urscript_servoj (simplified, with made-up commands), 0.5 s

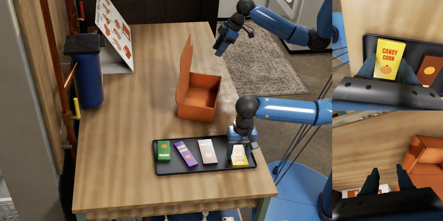R joints 4 2 111 9 -89 -21, 524 -209 923, 40 13 -91, -33 94 -1, 44. L joints 12 -11 105 0 -95 -84, 361 276 799, 0 0 -100, 95 32 0, 55. Torso joints 734. Base. Camera 379 1279 1822, 19 -74 -65, -97 -26 1
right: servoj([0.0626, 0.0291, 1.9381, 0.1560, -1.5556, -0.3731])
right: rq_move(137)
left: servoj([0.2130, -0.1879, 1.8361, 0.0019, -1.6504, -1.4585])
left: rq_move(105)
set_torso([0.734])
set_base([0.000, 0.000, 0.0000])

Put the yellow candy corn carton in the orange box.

right: servoj([0.0628, 0.0306, 1.9352, 0.1562, -1.5550, -0.3734])
left: servoj([0.1356, -0.1227, 1.9484, 0.0016, -1.8261, -1.4392])
left: rq_move(123)
set_base([0.000, 0.000, -0.0001])
